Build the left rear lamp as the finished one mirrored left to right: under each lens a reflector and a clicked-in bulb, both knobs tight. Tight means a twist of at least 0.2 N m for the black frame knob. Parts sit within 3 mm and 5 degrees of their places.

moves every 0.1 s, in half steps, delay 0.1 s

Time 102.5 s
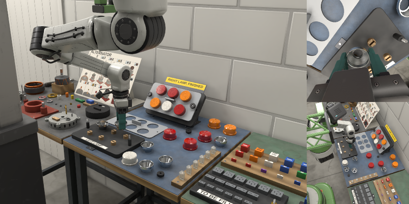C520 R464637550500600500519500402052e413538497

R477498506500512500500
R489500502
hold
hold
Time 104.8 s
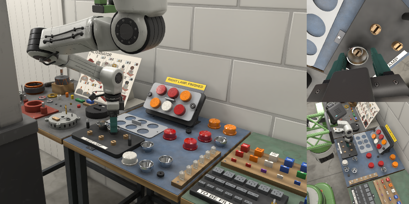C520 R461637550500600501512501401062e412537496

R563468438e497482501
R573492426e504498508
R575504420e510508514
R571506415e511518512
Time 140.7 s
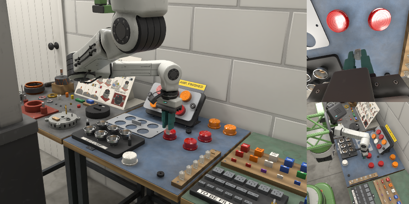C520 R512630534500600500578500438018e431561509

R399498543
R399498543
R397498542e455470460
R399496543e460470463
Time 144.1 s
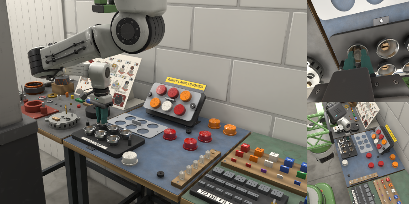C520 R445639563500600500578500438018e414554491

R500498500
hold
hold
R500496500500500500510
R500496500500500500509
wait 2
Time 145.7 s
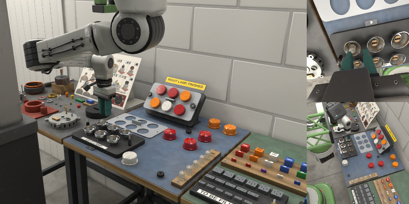C520 R453626558500600500578500438027e412547490

R598506447
R597508449e517518518
R597510449e521518526
R597510449e526522529
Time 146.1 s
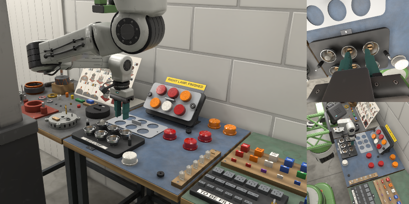C520 R474628547500600500578500438034e415551494

R597508449e530528530
R595508448e537528534
R595510448
R597508449
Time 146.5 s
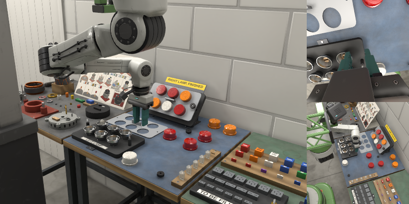C520 R495630536500600500578500438034e423557501

R597508449
R597508449
R594508450
R597508449e576538541
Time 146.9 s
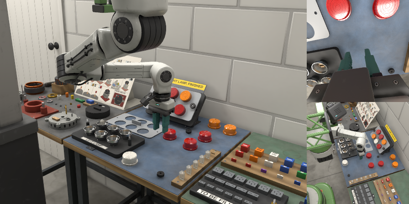C520 R515632525500600500578500438034e436566510

R597510449e584538539
R597510449e589538533
R595508448e593538526
R593508451
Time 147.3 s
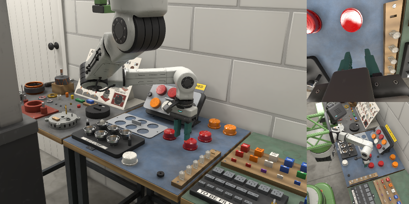C520 R536634514500600500578500438034e456574517

R586508454
R570506463
R547504473
R526502486
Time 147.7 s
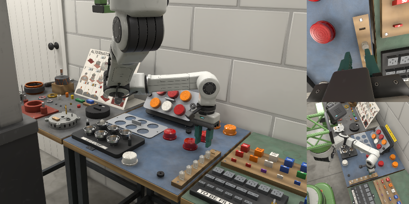C520 R553635505500600500578500438034e472580519

hold
hold
R500498500
hold
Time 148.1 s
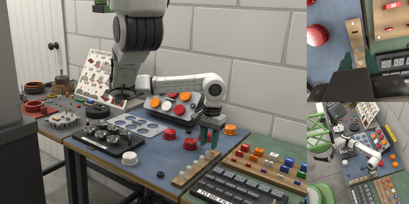C520 R555636504500600500578500438034e473580519

R500510500
R498526499
R499536497
R500534500
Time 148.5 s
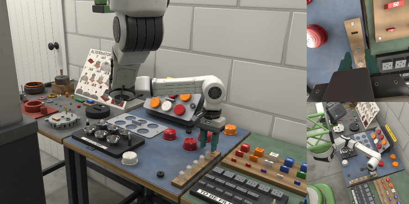C520 R555640504500600500578500438034e473582517

R500524500
R500512500
hold
hold
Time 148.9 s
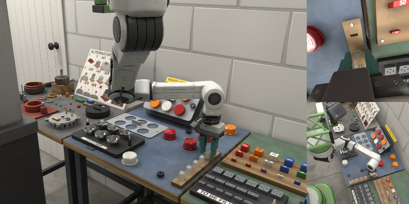C520 R555644504500600500578500438034e473583516

R500498500500500500466
hold
hold
hold
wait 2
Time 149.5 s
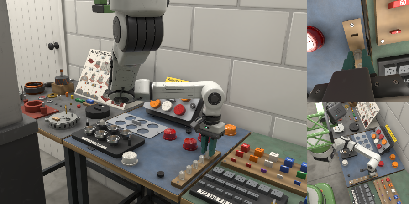C520 R555644504500600500578500438019e473583516

hold
hold
R498490499
R498474499
R489454505e490480515
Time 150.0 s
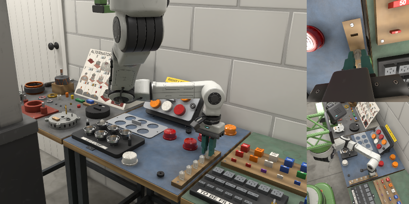C520 R554642504500600500578500438018e472582517

R468438515e471468519
R441444530e440464511
R417468541e411466493
R401488547e396464479
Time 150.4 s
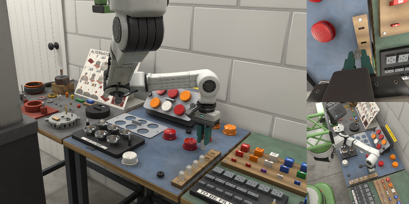C520 R546631508500600500578500438018e460575518

R397496549e395462471
R397498549e401460465
R399498550
R398496552
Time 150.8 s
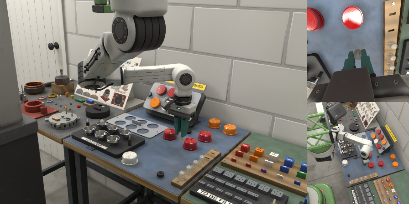C520 R524630519500600500578500438018e439567511

R397498549
R397498549
R399496550
R398496552
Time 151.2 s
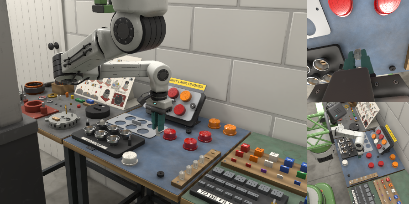C520 R502630530500600500578500438018e423559501

R399496550e453462459
R399498550e460464463
R399498550
R400496549
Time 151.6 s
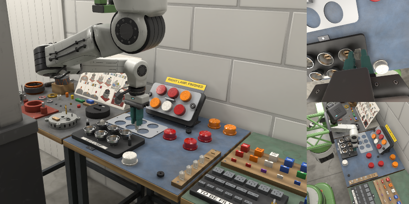C520 R480629541500600500578500438018e414552492

R406496548
R424498538
R449498526
R471498514
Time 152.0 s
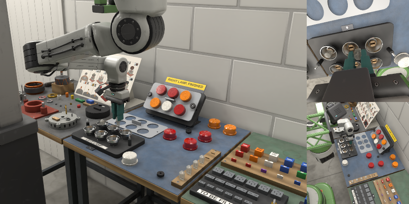C520 R462629550500600500578499438018e411549488

hold
R497500501
hold
hold
R500514500
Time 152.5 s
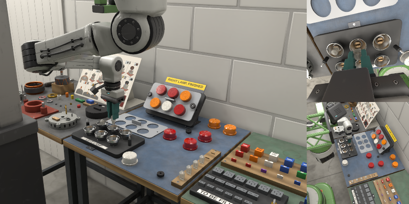C520 R459629551500600500578500438018e411549488

R500528500
R501534498e506514502
R501534498e507512504
R500528500
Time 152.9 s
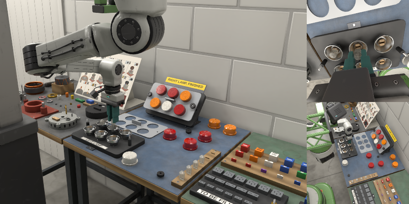C520 R459634551500600500578500438018e412552488

R500518500
R500508500
hold
hold
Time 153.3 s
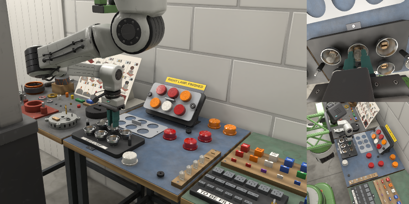C520 R459638551500600500578500438018e413554488

hold
R500508500
R500518500
R500520500
R500522500
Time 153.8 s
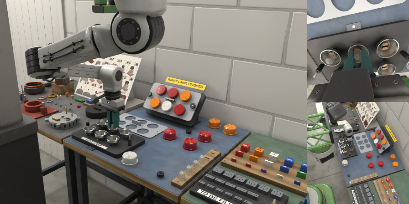C520 R459639551500600500578500438018e413554488

R500524500
R500522500
R500514500
R500504500
R500500500
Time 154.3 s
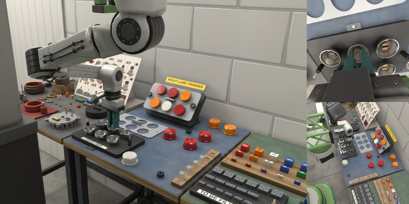C520 R459639551500600500578500438018e413555488

R500498500
hold
R500496500
hold
hold
R500500500
hold
hold
hold
R500500500500500500510
R500500500500500500509
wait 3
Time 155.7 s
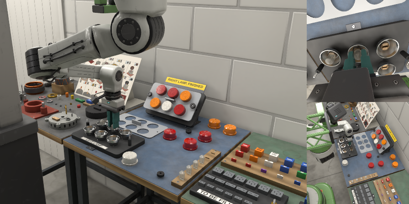C520 R459639551500600500578500438020e413555488

hold
R501492498
R501476498
R508456496
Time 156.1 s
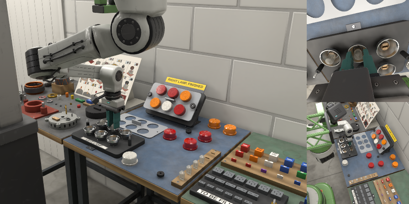C520 R460638551500600500578500438027e413554488

R526438483
R550442468500500500507
R574468453e504494512
R591496443e513508521
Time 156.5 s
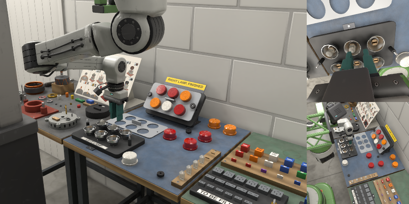C520 R467627547500600500578500438027e412550489

R596508439
R594510438
R593512440
R595512441
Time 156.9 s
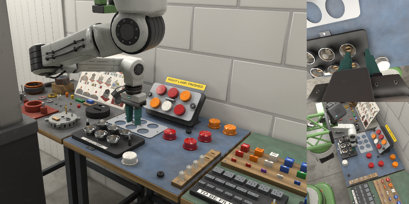C520 R487628534500600500578500438034e417556495

R595510441
R595510441
R595510441
R596512439
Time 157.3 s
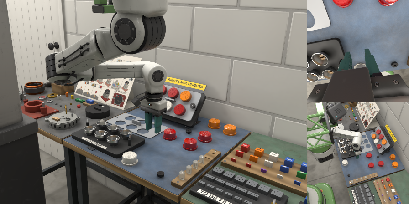C520 R508631521500600500578500438034e429565503

R594512438e579546541
R593510440
R595510441
R594510442
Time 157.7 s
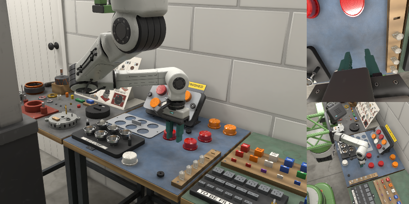C520 R528633508500600500578500438034e448576511

R587510445
R574508451
R552506465
R532504481
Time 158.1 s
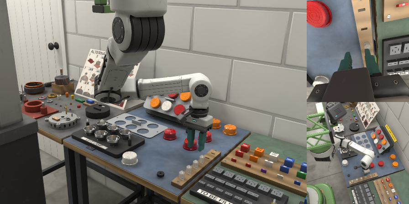C520 R545635497500600500578500438034e465584513

R513500492
hold
hold
hold
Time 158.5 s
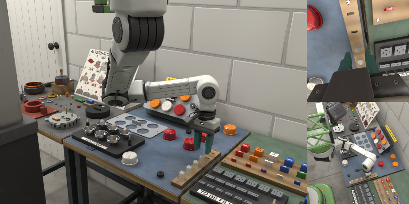C520 R548636495500600500578500438034e467585513

R500500500
hold
hold
R499500502
hold
R500500500
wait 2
R500514500
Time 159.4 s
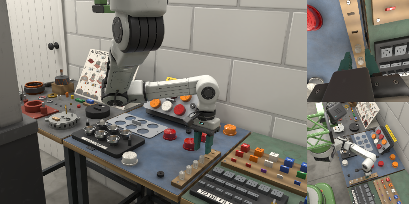C520 R548636495500600500578500438034e467585513

R498532499
R499538497
R501532498
R500520500
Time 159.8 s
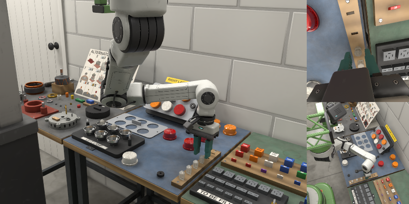C520 R548642495500600500578500438034e466587511

hold
hold
R500498500500500500466
hold
hold
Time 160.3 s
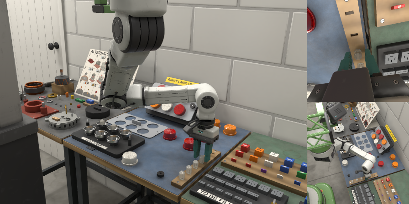C520 R548644495500600500578500438034e466587510

hold
R500500500
hold
hold
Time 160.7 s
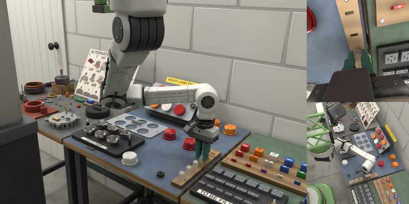C520 R548644495500600500578500438018e466587510

R500488500
R499472502
R487450508
R472436517
